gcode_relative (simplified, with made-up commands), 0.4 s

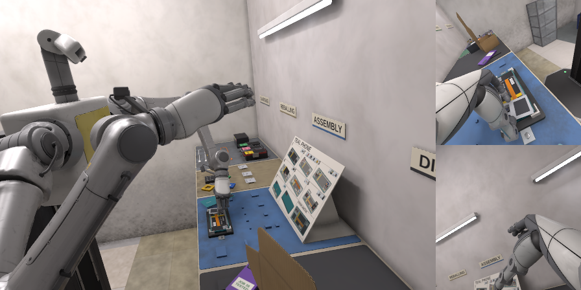R 508 -222 552, 36 90 -24, 88 -24 41, 104, tips 9 -10 133, 25 112 135, 7 113 135, -11 113 131. L 442 232 29, -14 -2 -99, -11 99 0, 24, tips 14 -15 123, 19 -62 125, 7 -48 70, -11 -45 62. Base. Camera 512 -777 628, -4 96 -28, 99 0 -13

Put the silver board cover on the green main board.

T2 G91 G1 X1.8 Y-0.9 Z-1.2 A-0.4 B-0.2 C4.5 S8.4
